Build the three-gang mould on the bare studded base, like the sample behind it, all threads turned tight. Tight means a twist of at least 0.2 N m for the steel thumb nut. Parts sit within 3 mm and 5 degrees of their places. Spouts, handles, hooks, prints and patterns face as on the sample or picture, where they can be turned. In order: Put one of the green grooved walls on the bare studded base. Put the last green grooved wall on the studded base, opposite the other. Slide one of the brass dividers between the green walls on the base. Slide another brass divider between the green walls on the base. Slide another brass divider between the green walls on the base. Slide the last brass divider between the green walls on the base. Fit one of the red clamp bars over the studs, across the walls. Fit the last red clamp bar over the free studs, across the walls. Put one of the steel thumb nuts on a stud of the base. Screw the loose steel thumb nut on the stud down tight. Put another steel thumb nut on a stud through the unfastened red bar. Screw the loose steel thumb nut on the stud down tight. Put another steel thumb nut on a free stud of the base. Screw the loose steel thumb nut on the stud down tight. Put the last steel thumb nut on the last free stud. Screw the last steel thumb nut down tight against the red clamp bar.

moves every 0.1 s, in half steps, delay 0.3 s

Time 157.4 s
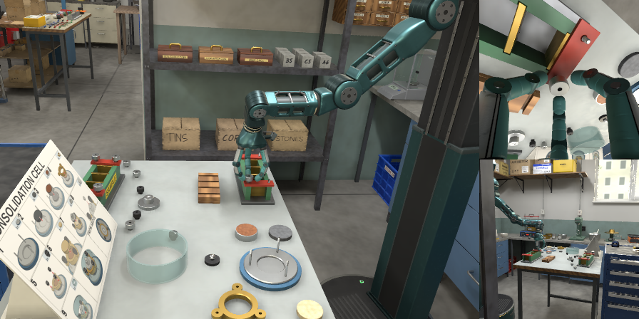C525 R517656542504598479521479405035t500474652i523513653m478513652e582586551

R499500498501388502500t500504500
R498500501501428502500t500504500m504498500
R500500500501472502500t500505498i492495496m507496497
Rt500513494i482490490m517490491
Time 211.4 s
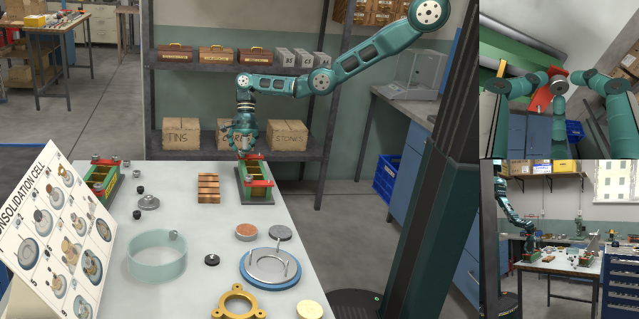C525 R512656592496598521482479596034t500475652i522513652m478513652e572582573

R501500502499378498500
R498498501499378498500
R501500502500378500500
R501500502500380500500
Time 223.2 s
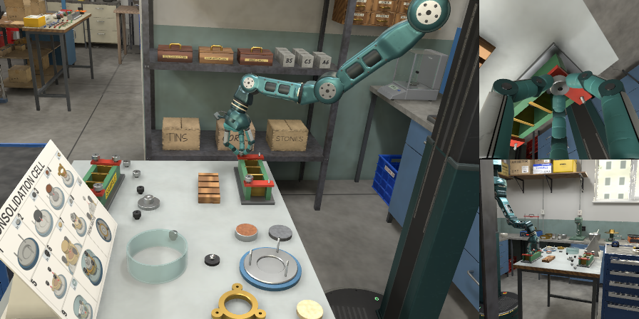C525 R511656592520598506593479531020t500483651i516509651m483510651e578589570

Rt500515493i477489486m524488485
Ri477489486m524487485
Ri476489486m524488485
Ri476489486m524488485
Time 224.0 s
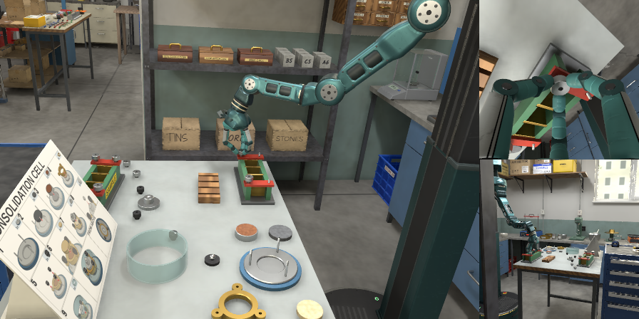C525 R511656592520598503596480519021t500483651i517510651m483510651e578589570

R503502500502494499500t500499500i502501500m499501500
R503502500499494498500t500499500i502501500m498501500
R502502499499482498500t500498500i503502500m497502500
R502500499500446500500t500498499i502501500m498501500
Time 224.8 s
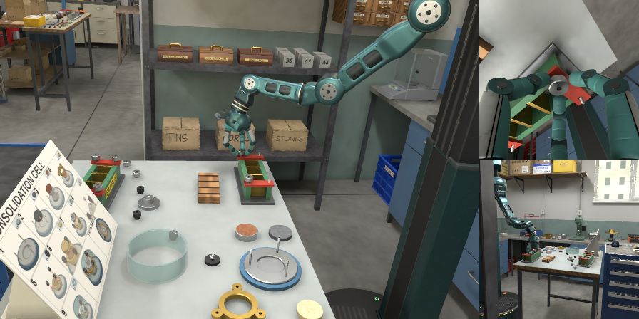C525 R512656592519598510586479546031t500477651i521512652m479512652e578589570

R502498499499412498500
R499498498499450498500t500499500i495497500m504498500
R500500500500488500500t500503499i496498499m503498499
R500500500t500514494i483490491m516491491
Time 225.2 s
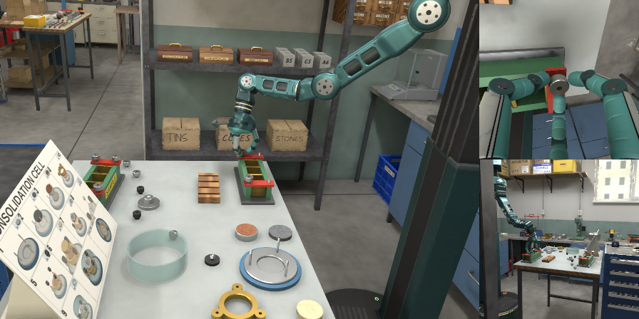C525 R512656592507598520532478592028t500477653i519511653m481511653e575585572

R500500500500514500500t500521490i476486484m523487485
R500500500500540500500
R498498501500564500500
R498498501500576500500t500520489i474485482m524486483
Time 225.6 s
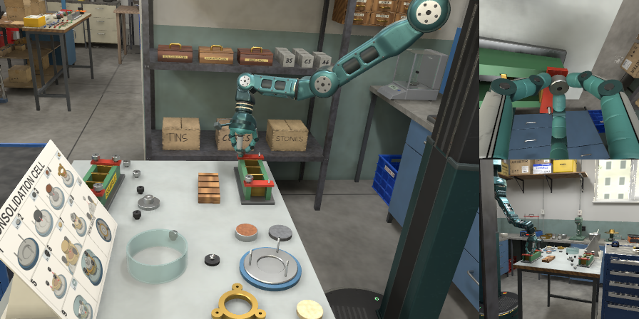C525 R512656592505598521521479595021t500480652i517510652m484509651e573584572

R497498502501578502500t500522488i471483479m527485481
R498498501501578502500t500524487i469482477m528484480
R500498503501578502500t500524486i469482476m530483478
R500498503500578500500m530483477
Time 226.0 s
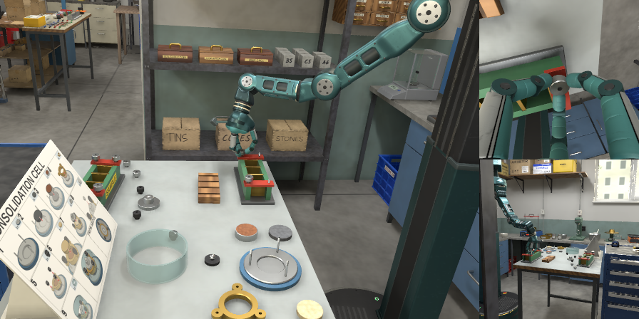C525 R512656592514598516561479577020t500481651i516509652m485509651e575586572

R500498503500570500500t500516492i478488486m521488487
R501498502503542500500t500504499i494497498m506497498
Rt500499500i501500500m501500499
R502496499t500498500i501501500m500500499
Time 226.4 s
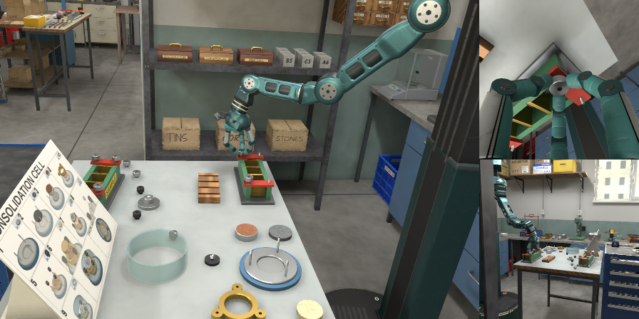C525 R512656592520598506592479534020t500482651i516509652m484509651e578588570

Rt500498500i502501500m499500499
R500498500t500498500i502501500m499501500
Rt500496500i505503500m496503500
Rt500495500m495503500
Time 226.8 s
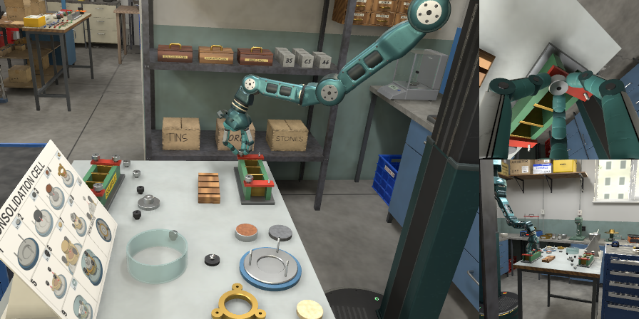C525 R512656592520598505595479522025t500479652i518510652m482510652e578589569

Ri504502500
R502492499t500498501m498501501
R502472499
R502452496498498501500i499500500
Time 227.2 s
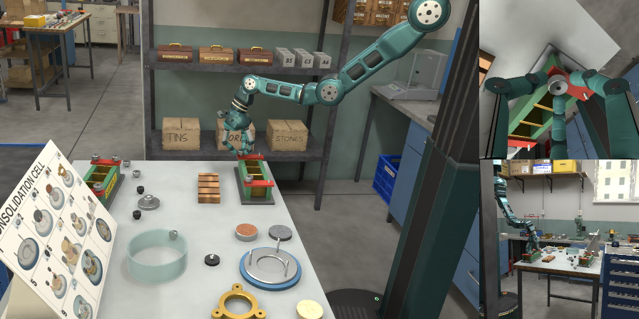C525 R512656592520598505595479522034t500474652i522513652m478513652e578589569

R503450485496492508500i500500501
R510458464494484515500
R520472431492472519500
R525482405490464520500
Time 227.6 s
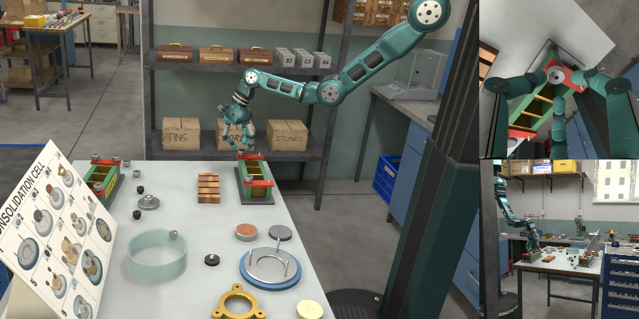C525 R512649592519598505595480523037t500473653i523513652m477513653e579590569

R527490391491460515500i500500499
R525494395495460509500
R523496409496466505500
R518498425497472502500
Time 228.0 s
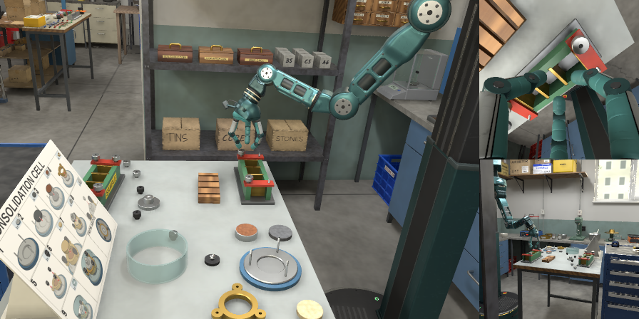C525 R516643576504600502590495544037t500473653i523513653m477513653e589598564

R513498445497478502500
R509498463497486500500
R505498481
R501498494500498500500
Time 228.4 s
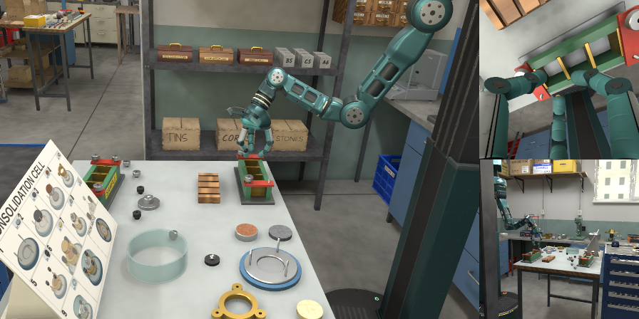C525 R520642558500600500577500564037t500473653i523513652m477513653e595602557

R500500500
hold
B499500499
B497500492
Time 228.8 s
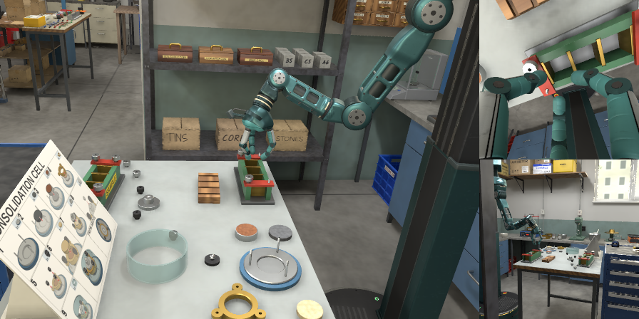C525 R521642554500600500574500568037t500473653i523513652m477513653e596603555

B492500480
B486500467
R504498502 B481501456
B477501445
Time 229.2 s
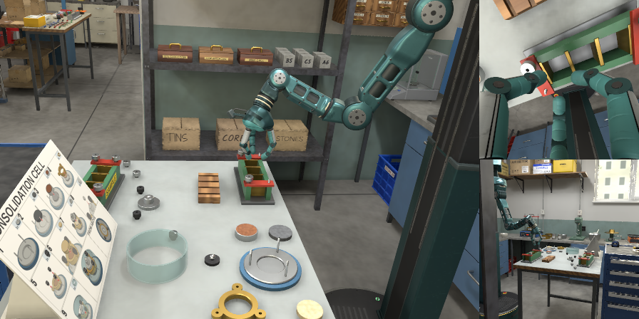C525 R522642556500600500575500567037t500473653i523513652m477513653e597603556

R504498502 B473502437
B470502431
B468502426
R500498500 B467502423
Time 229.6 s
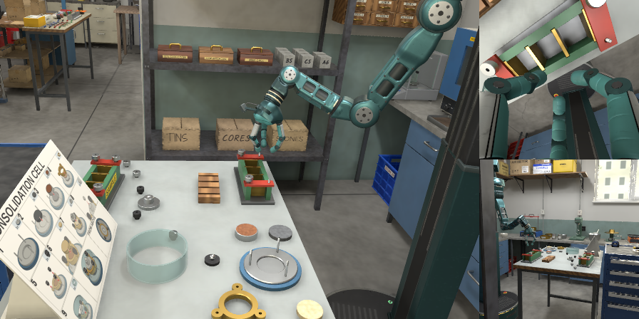C525 R532642573500600500583500556037t500473653i523513652m477513653e605603561

B466503421
B466503421
R502500499 B468502426
B470502433
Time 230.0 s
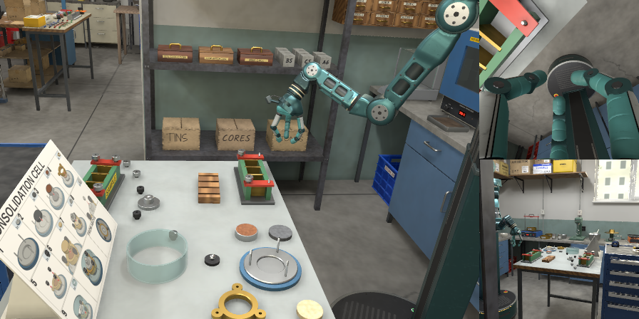C525 R554642596500600500593500536037t500473653i523513652m477513653e622603569

B473502438
B477502445
B482501457
R497502500 B486501469
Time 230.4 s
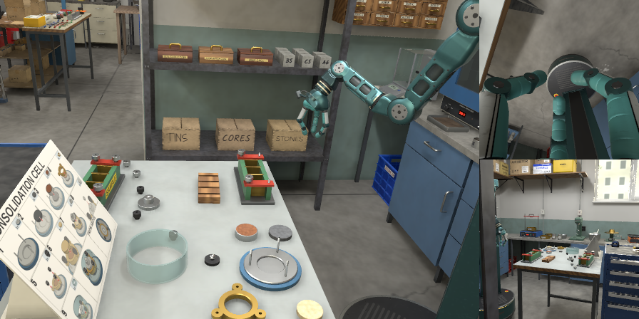C525 R581642614500600500599500515037t500473653i523513652m477513653e641603573

B491501480
B497501490
R494500499 B504500494
B514500490
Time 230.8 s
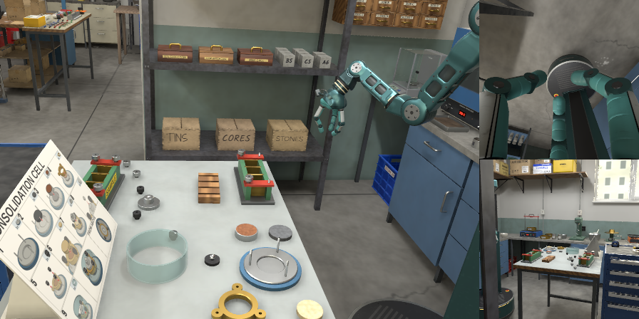C525 R596642621500600500600500503037t500473653i523513652m477513653e653603573

B524500482
R496504505 B534500473
R498504507 B542499465
B550498459
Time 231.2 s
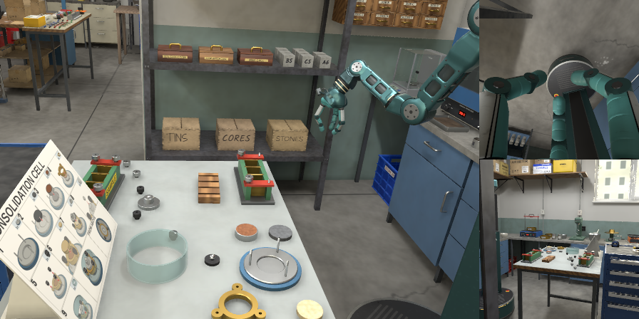C525 R596641624500600500600500501037t500473653i523513652m477513653e653603574

R501502504 B557498455
B562497453
B566497450
B569496448
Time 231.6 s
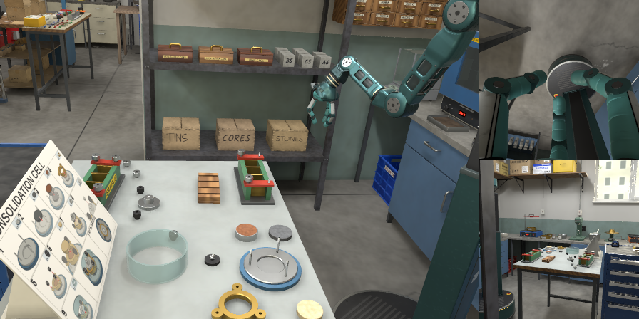C525 R592642647500600500600500491037t500473653i523513652m477513653e645603590

B571496448
B571496448
B569496450
B565497452
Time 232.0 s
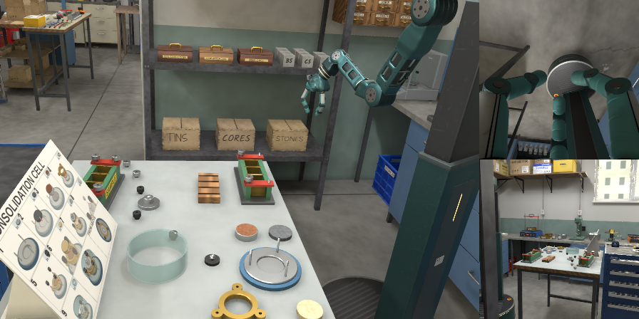C525 R591642682500600500597500476037t500473653i523513652m477513653e635603616

B561497457
B556497461
B549498465
B541498472
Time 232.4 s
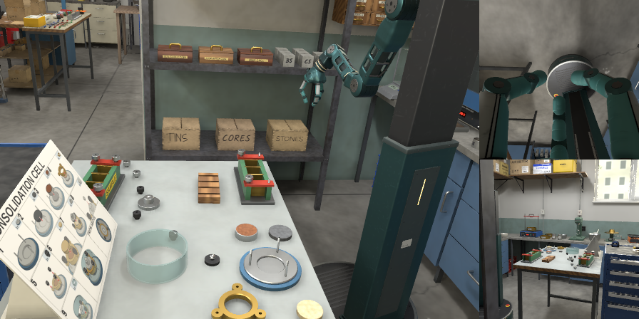C525 R595642716500600500593500462037t500473653i523513652m477513653e629603645

B532499478
B522499485
R498496494 B512499492
B505499498
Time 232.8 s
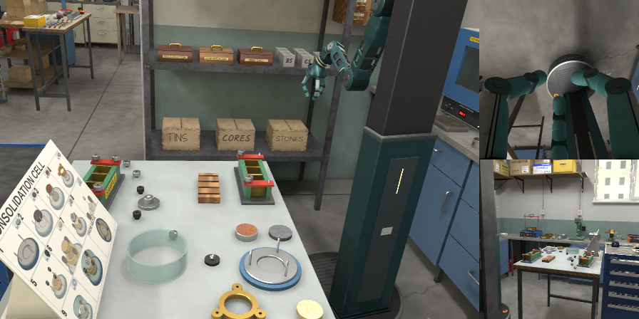C525 R601642740500600499588500453037t500473653i523513652m477513653e627603667

B505499504
B511499511
B519500518
B527500526
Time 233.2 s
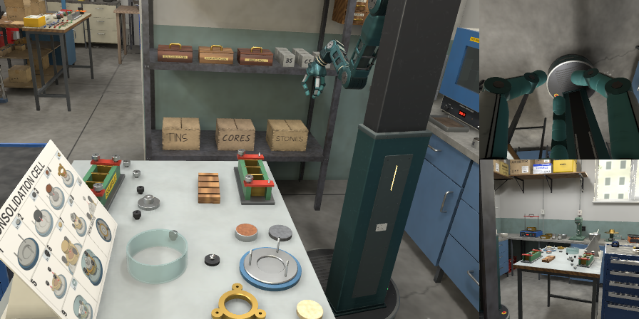C525 R602642745500600500587500451037t500473653i523513652m477513653e627603674

R496506508 B533500532
B539501537
B545501544
B551502549
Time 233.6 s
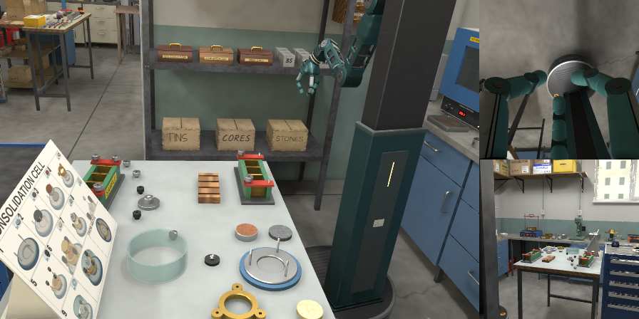C525 R593642751500600500590500456037t500473653i523513652m477513653e622603680

B555503553
R497502502 B560503558
B564504560
B567504563
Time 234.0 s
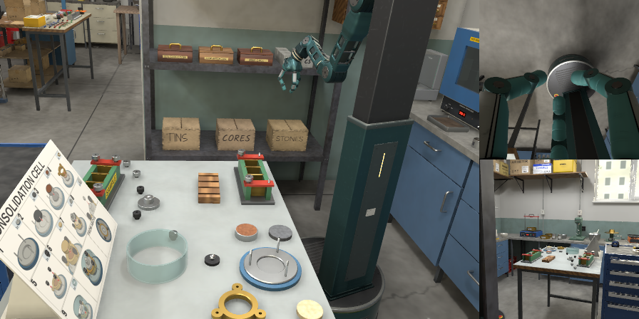C525 R571642763500600500594500467037t500473653i523513652m477513653e610603695

B570505564
B573505566
B573505566
R497500500 B574506566
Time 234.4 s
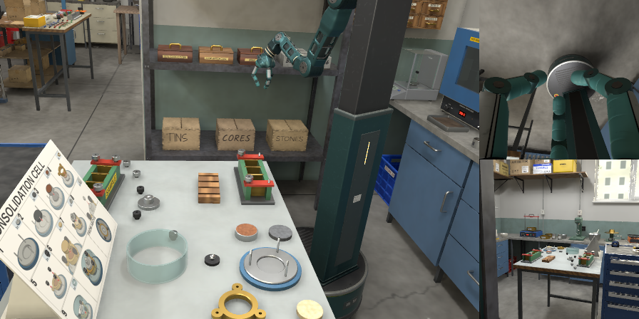C525 R537642775500600500599500484037t500473653i523513652m477513653e588603714

B575506566
B574505564
B574505562
B571505562
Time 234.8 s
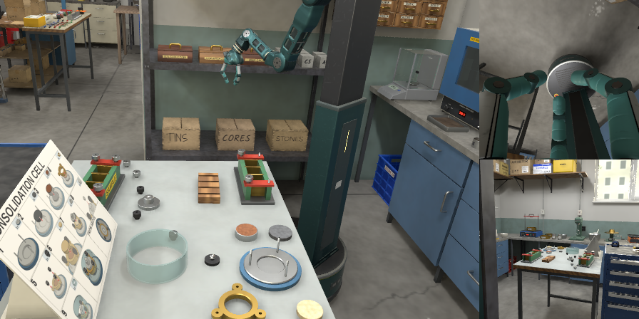C525 R497642781500600500600500504037t500473653i523513652m477513653e559603732

B569505560
B566505556
B563504553
B557504548
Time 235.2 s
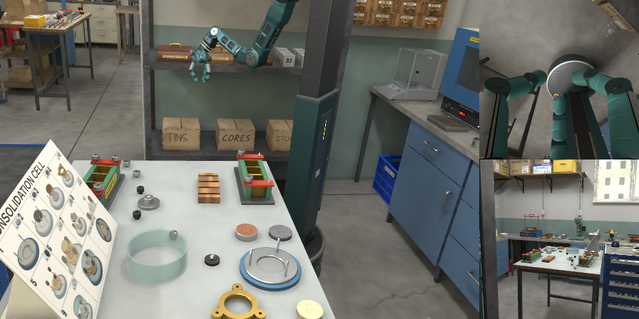C525 R457642780500600500597500523037t500473653i523513652m477513653e528603744

B553503545
B548503540
R504498499 B542502535
B536502530
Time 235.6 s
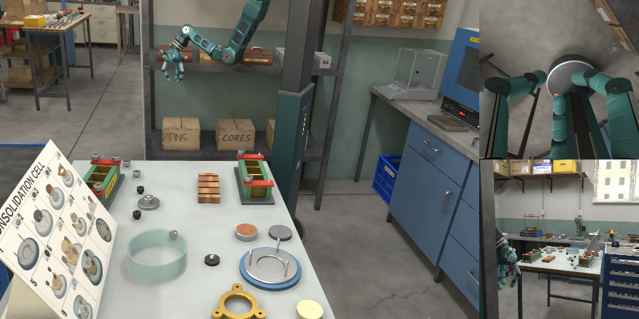C525 R424642773500600500592500539037t500473653i523513652m477513653e499603749

B530502524
B524501518
R503498500 B517501510
B510501506
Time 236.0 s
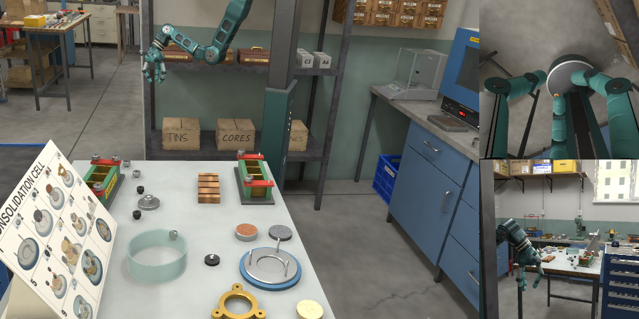C525 R403642766500600500587500548037t500473653i523513652m477513653e479603749

B503501504
B503501509
B507501520
B512501532
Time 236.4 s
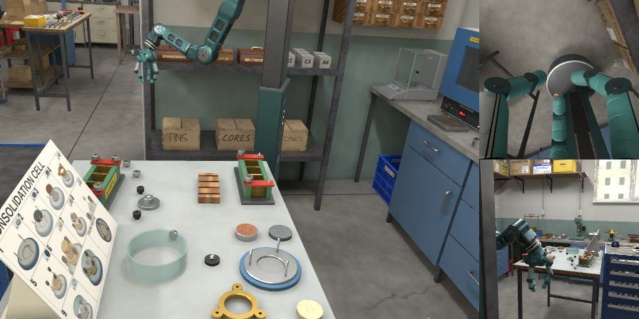C525 R396642764500600500586500551037t500473653i523513652m477513653e470603749

R493504498 B517502540
B522502548
B525502554
B528502559
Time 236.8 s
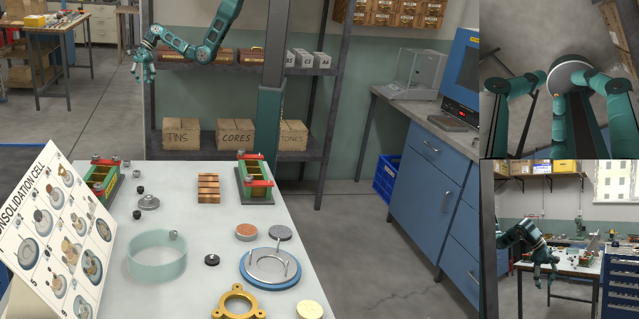C525 R391642755500600500582500557037t500473653i523513652m477513653e467603747

B530502566
B532503571
R498500497 B533503574
B533503573
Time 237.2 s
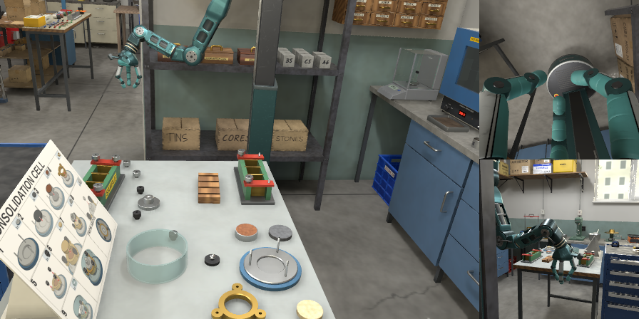C525 R378642732500600500570500571037t500473653i523513652m477513653e455603739

B532502571
B531502569
B529502567
B526502561
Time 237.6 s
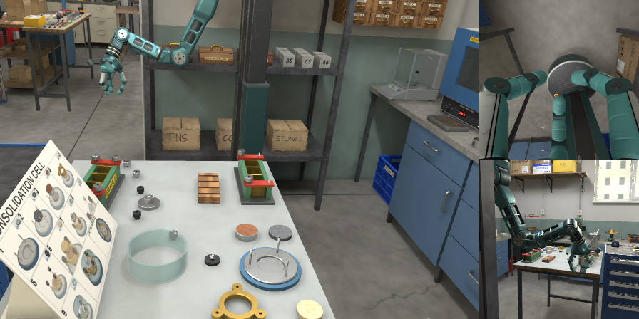C525 R367642699500600500551500586037t500473653i523513652m477513653e440603724

B523502552
R501500502 B520501543
B516501534
B511501525
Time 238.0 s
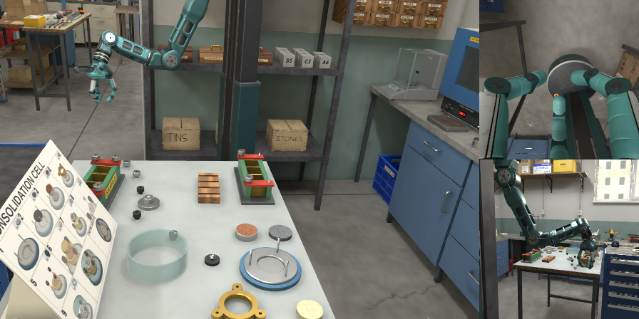C525 R365642670500600500533500594037t500473653i523513652m477513653e431603709

R502498503 B506501516
R502498506
hold
hold
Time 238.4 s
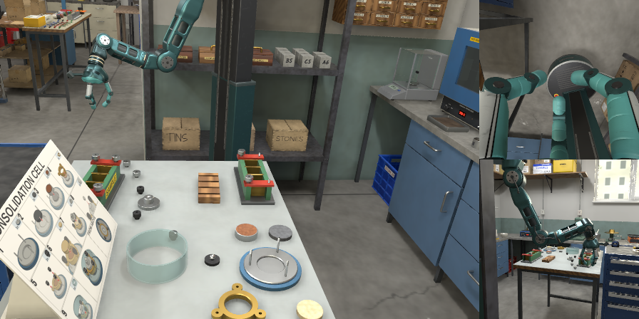C525 R365642656500600500524500597037t500473653i523513652m477513653e427603700

hold
hold
hold
hold
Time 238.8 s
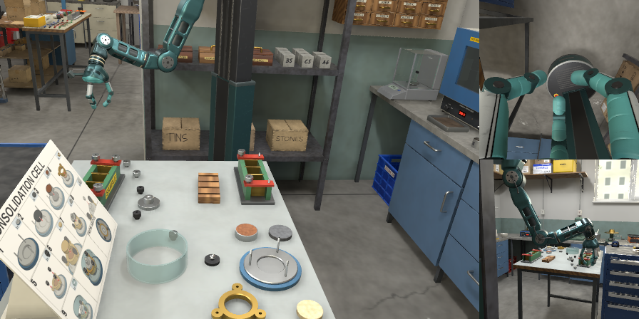C525 R365642657500600500523500597037t500473653i523513652m477513653e427603700

hold
hold
R516504478500498500500 B500500500
R531510451500496500500
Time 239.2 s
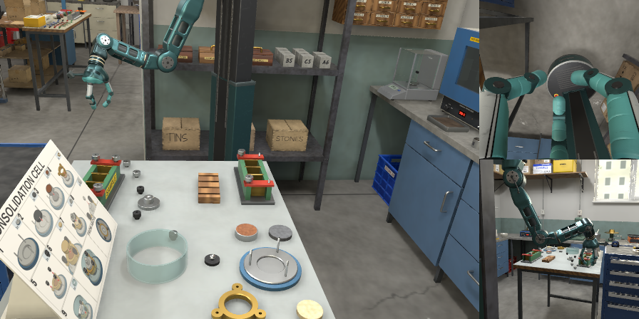C525 R365642656500600500523500597037t500473653i523513652m477513653e427603699

R548514425500492500500
R562516407500492500500
R569518396500490500500
R571520392500490500500
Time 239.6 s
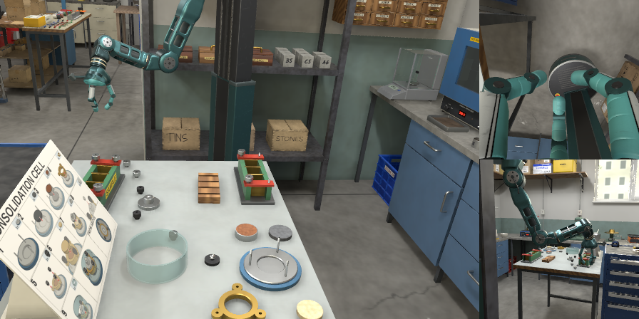C525 R370643649500600500521500598037t500473653i523513652m477513653e429603698

R571520392498490501500
R572522391497490500500
R571522392499490498500
R569522393500490500500
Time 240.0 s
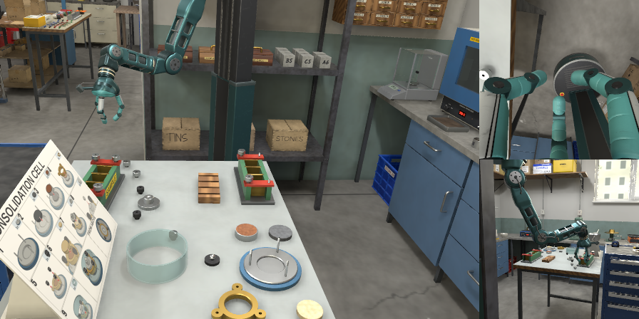C525 R384647627500600501514499599037t500473653i523513652m477513653e433603690

R565524401498490501500
R558528415497490500500
R544538436497492500500
R528546458497494500500
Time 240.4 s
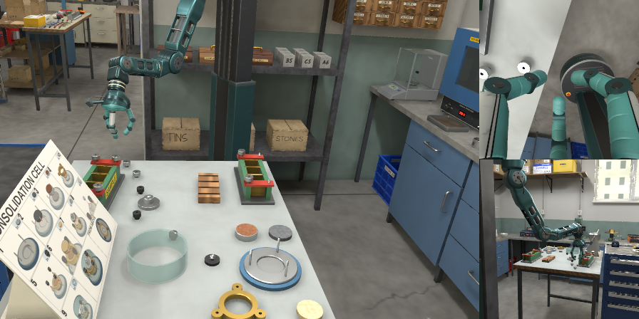C525 R399652605500600501506499600037t500473653i523513652m477513653e435599679

R513548480
R502540496
R498524501
hold
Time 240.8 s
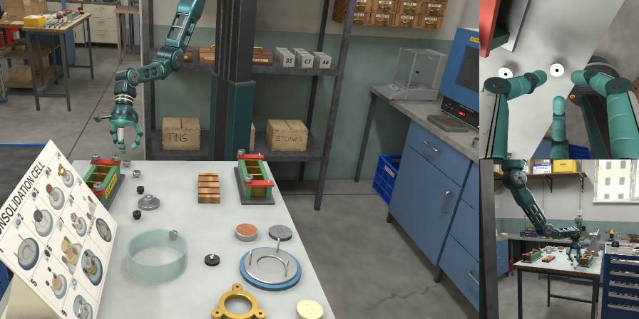C525 R408661592500600501501499600037t500473653i523513652m477513653e437594669

R500500500
hold
R500504500
R500518500
R501534502
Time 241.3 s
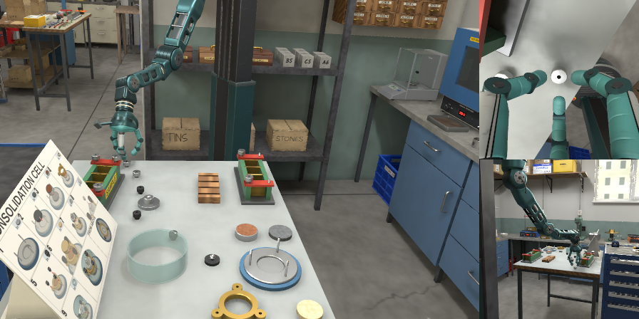C525 R408665592500600500501500600037t500473653i523513652m477513653e436593668

R501538502
R500530500
R500518500
R500506500
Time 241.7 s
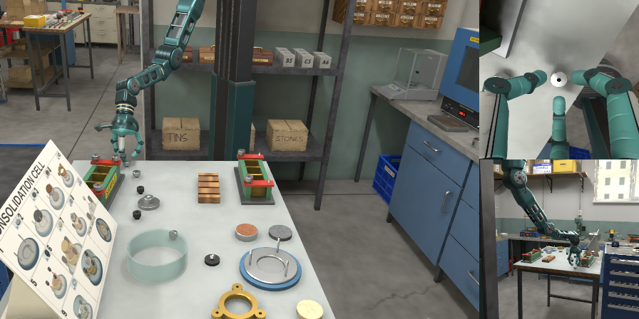C525 R408669592500600500501500600037t500473653i523513652m477513653e436593667

hold
Rt500503500i498499500m503498500
Rt500505500i496498500m505497500
Rt500505500
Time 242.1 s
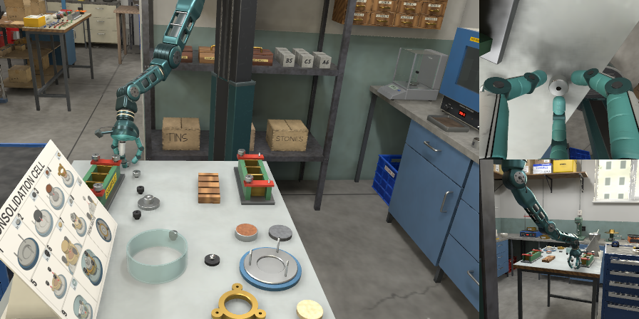C525 R408674592500600500501500600037t500473653i523513652m477513653e435591665

Rt500505500i496498500m505497500
Rt500505500i496498500m505497500
Rt500505500i496498500m505497500
Rt500500499i496498500m500500499
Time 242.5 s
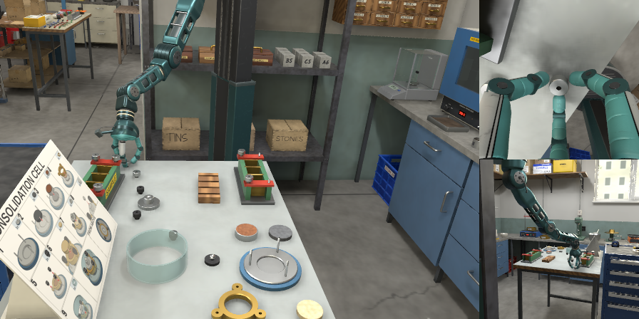C525 R408673592500600500501500600029t500477653i520512652m481511653e435591665

Rt500504498i496497498m506497497
Rt500509496i491495495m511494494
hold
hold
